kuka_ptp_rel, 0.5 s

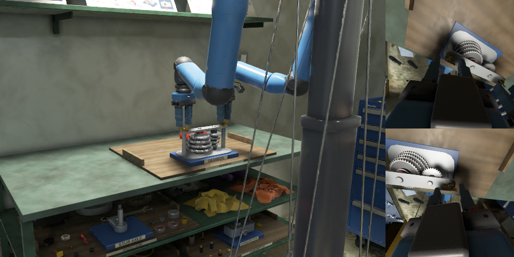R joints -19 8 98 0 -106 0, 462 -82 174, 1 0 -100, 32 -95 0, 46. L joints -13 7 101 0 -107 31, 462 126 175, 0 -1 -100, 30 -95 1, 46. Torso joints 833. Base. Camera -764 935 483, 80 -56 -22, -57 -82 1

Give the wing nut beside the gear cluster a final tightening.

R: PTP_REL {A1 -0.25, A2 0.07, A3 -0.03, A4 -0.09, A5 -0.04, A6 0.22}
L: PTP_REL {A1 0.24, A2 -0.14, A3 0.17, A4 0.07, A5 0.02, A6 -0.21}
SET_base({forward 0.0, left -0.3, turn_left -0.01})
